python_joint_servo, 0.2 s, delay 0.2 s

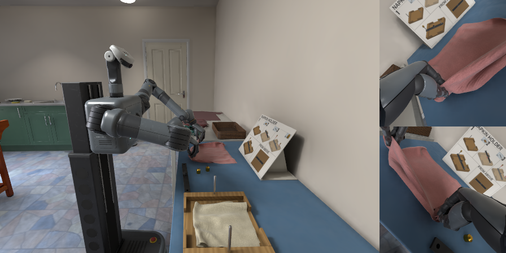R joints 77 19 -89 115 39 -85 101, 398 170 56, -7 0 -100, 96 27 -7, 0, tips 16 46 120, 24 54 124, 6 55 125, -13 48 121. L joints 43 117 -78 124 86 -17 15, 445 465 45, -6 -1 -100, -98 18 6, 0, tips 16 -41 125, 24 -54 126, 6 -52 127, -13 -47 121. Torso joints 600. Base. Camera 460 -875 502, -6 97 -25, 100 6 0
right.servo_j([1.339, 0.333, -1.546, 2.008, 0.677, -1.485, 1.769])
right.gripper.move(0.000)
right.move_thumb(0.016, 0.046, 0.120)
right.move_index(0.024, 0.054, 0.124)
right.move_middle(0.006, 0.055, 0.125)
right.move_ring(-0.013, 0.048, 0.121)
left.servo_j([0.752, 2.050, -1.369, 2.159, 1.508, -0.300, 0.253])
left.gripper.move(0.000)
left.move_thumb(0.016, -0.041, 0.125)
left.move_index(0.024, -0.054, 0.126)
left.move_middle(0.006, -0.052, 0.127)
left.move_ring(-0.013, -0.047, 0.121)
torso.move(0.600)
base.move(0.000, 0.000, 0.000)

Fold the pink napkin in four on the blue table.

right.servo_j([1.297, 0.298, -1.594, 2.044, 0.643, -1.515, 1.830])
right.move_thumb(0.021, 0.068, 0.109)
right.move_index(0.023, 0.037, 0.116)
right.move_middle(0.006, 0.046, 0.120)
left.servo_j([0.713, 2.089, -1.401, 2.207, 1.465, -0.265, 0.274])
left.move_thumb(0.021, -0.078, 0.106)
left.move_index(0.022, -0.032, 0.116)
left.move_middle(0.006, -0.038, 0.118)
left.move_ring(-0.013, -0.048, 0.121)
